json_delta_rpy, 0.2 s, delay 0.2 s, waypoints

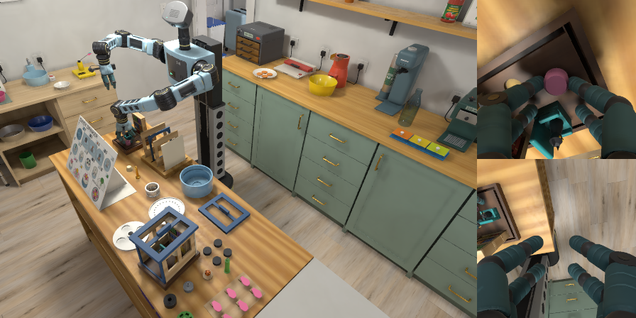R 414 -279 283, 0 -1 -100, -17 -99 1, 27, tips 19 -22 131, 19 22 131, -19 21 131, -19 -21 131. L 477 -39 51, -4 -6 -100, 89 -46 -1, 22, tips 18 19 131, 19 -20 132, -19 -31 131, -19 31 131. Base. Camera 1015 1426 1100, -55 -55 -63, -73 69 4

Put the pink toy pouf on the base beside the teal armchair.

{"right": {"position": {"x": 0.1, "y": 0.8, "z": 0.2}, "grip": 0.25, "thumb": {"thumb_x": 0.0, "thumb_y": -0.1, "thumb_z": -0.3}, "index": {"index_x": 0.0, "index_y": 0.8, "index_z": 0.0}, "middle": {"middle_x": 0.0, "middle_y": 0.3, "middle_z": 0.1}, "ring": {"ring_x": 0.0, "ring_y": -0.3, "ring_z": 0.1}}, "left": {"position": {"x": -0.1, "y": -1.6, "z": -5.4}, "rotation": {"roll": 3.7, "pitch": -2.0, "yaw": -0.2}, "grip": 0.07, "thumb": {"thumb_x": 0.1, "thumb_y": -8.0, "thumb_z": -2.5}, "index": {"index_x": 0.0, "index_y": 13.0, "index_z": -4.1}, "middle": {"middle_x": 0.0, "middle_y": -0.3, "middle_z": 0.0}, "ring": {"ring_x": 0.0, "ring_y": 0.3, "ring_z": 0.0}}, "base": {"forward": 0.0, "left": 0.2, "turn_left": 0.0}}
